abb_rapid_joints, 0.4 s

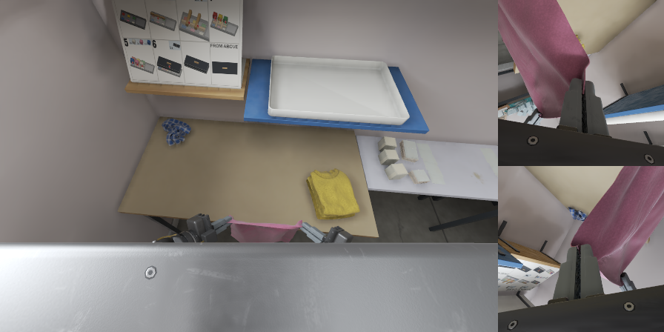R joints -40 46 -32 134 8 -13 -34, 247 -177 1010, 68 60 -43, -70 34 -63, 2. L joints 5 44 -88 135 35 -35 -37, 267 67 1011, 55 -67 -50, 79 21 58, 2. Torso joints 941. Base. Head 0 60. Camera 117 0 1620, 50 0 -87, 0 -100 0
T_ROB_R: MoveAbsJ [-40.5,46.2,-31.6,134.1,8.0,-13.0,-34.2], vmax, fine, tool0;
T_ROB_R: g_MoveTo 2.5;
T_ROB_L: MoveAbsJ [5.0,44.1,-87.8,135.4,35.2,-35.2,-36.9], vmax, fine, tool0;
T_ROB_L: g_MoveTo 1.9;
Set_torso [941.1];
Set_base [0.0,0.0,0.0];
Set_head [0.1,60.0];

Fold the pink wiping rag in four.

T_ROB_R: MoveAbsJ [-35.5,45.1,-33.6,129.6,3.7,-19.7,-32.0], vmax, fine, tool0;
T_ROB_R: g_MoveTo 5.1;
T_ROB_L: MoveAbsJ [6.0,40.2,-88.6,130.5,36.4,-43.4,-36.6], vmax, fine, tool0;
T_ROB_L: g_MoveTo 0.0;
Set_base [-0.1,0.0,0.0];
